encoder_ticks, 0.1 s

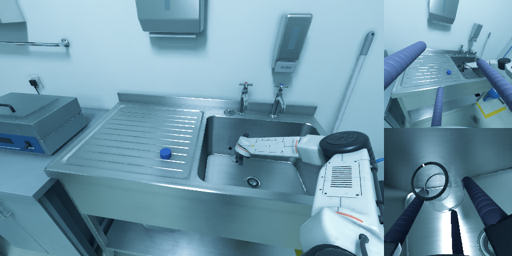R joints 98 78 49 81 37 40 39, 620 -744 82, 48 -44 -75, -31 -89 33, 82. L joints 151 73 52 124 -6 -25 158, 542 106 647, 43 -90 -7, -81 -42 41, 116. Torso joints 645. Camera 126 -54 805, 67 -49 -56, -59 -81 0
3158,2939,2601,2965,2470,2505,2486,82,3765,2881,2641,3461,1979,1768,3850,116,645

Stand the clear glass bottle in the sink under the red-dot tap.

3110,2917,2614,2939,2456,2475,2534,69,3765,2882,2641,3461,1979,1768,3850,116,645
